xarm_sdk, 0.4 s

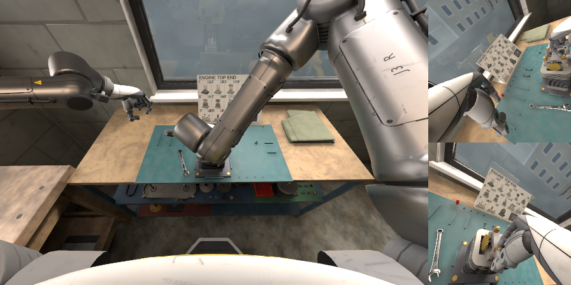R 493 30 210, 3 1 -100, 93 -37 2, 1, tips 18 38 122, 19 62 123, 7 47 73, -11 44 65. L 580 287 297, 0 0 -100, -81 58 0, 13, tips 16 -30 123, 18 -72 124, 7 -47 80, -11 -44 71. Base. Head 0 50. Camera 132 2 668, 64 0 -77, 0 -100 0
right.set_servo_cartesian([492.9, 30.4, 209.5, 178.6, -1.1, 68.2])
right.set_gripper_position(4)
right.move_thumb(17.6, 37.9, 122.4)
right.move_index(18.9, 62.4, 123.0)
right.move_middle(6.8, 46.8, 73.2)
right.move_ring(-11.1, 43.7, 65.0)
left.set_servo_cartesian([580.4, 287.5, 296.8, 179.8, -0.2, -125.5])
left.set_gripper_position(110)
left.move_thumb(16.2, -29.6, 122.6)
left.move_index(17.9, -71.7, 124.0)
left.move_middle(7.1, -46.8, 79.6)
left.move_ring(-10.9, -43.6, 71.2)
base.move(0.0, 0.0, 0.0)
head.move(-0.1, 50.0)

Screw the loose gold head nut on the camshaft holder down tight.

right.set_servo_cartesian([493.7, 32.0, 209.9, 177.8, -0.3, 83.2])
right.set_gripper_position(14)
right.move_thumb(17.6, 37.0, 122.4)
right.move_index(18.7, 63.3, 122.5)
right.move_middle(6.8, 46.8, 74.7)
right.move_ring(-11.1, 43.9, 66.5)
left.set_servo_cartesian([580.8, 287.4, 296.6, 179.8, -0.2, -125.5])
left.set_gripper_position(105)
left.move_thumb(16.3, -29.5, 122.6)
left.move_index(17.9, -71.5, 123.9)
left.move_middle(7.1, -46.8, 79.7)
